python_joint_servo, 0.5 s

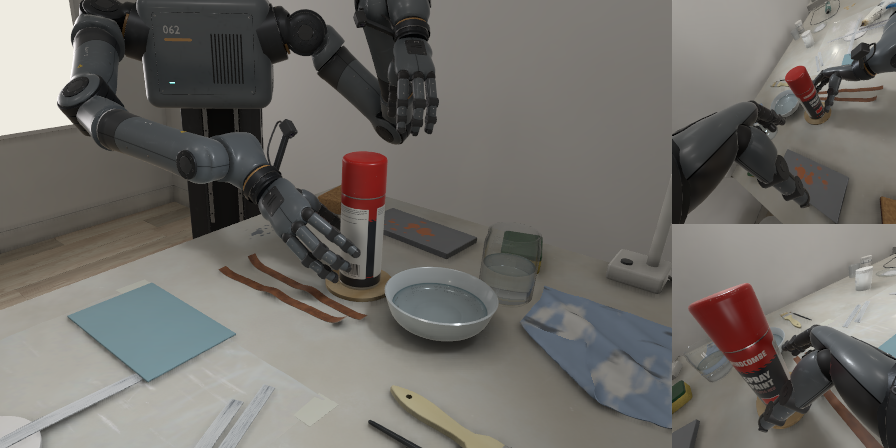R joints 64 7 -55 51 -129 25 -109, 649 264 76, 1 81 -59, 100 0 1, 96, tips 17 -13 122, 29 102 125, 6 107 124, -18 107 121. L joints 6 46 25 136 54 -107 25, 453 379 219, -1 -7 -100, -100 -5 1, 96, tips 17 13 122, 29 -106 123, 6 -107 125, -18 -107 121. Torso joints 550. Camera 1367 189 413, -91 8 -40, 8 100 2
right.servo_j([1.112, 0.125, -0.961, 0.883, -2.251, 0.433, -1.899])
right.gripper.move(0.096)
right.move_thumb(0.017, -0.013, 0.122)
right.move_index(0.029, 0.102, 0.125)
right.move_middle(0.006, 0.107, 0.124)
right.move_ring(-0.018, 0.107, 0.121)
left.servo_j([0.104, 0.797, 0.434, 2.378, 0.943, -1.863, 0.442])
left.gripper.move(0.096)
left.move_thumb(0.017, 0.013, 0.122)
left.move_index(0.029, -0.106, 0.123)
left.move_middle(0.006, -0.107, 0.125)
left.move_ring(-0.018, -0.107, 0.121)
torso.move(0.550)

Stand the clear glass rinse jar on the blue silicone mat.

right.servo_j([0.966, 0.479, -0.914, 1.432, -2.324, 0.609, -1.740])
right.move_thumb(0.017, -0.013, 0.121)
right.move_index(0.029, 0.106, 0.123)
right.move_middle(0.006, 0.108, 0.124)
right.move_ring(-0.018, 0.106, 0.121)
left.servo_j([0.181, 0.890, 0.396, 1.946, 0.997, -1.578, 0.486])
torso.move(0.548)
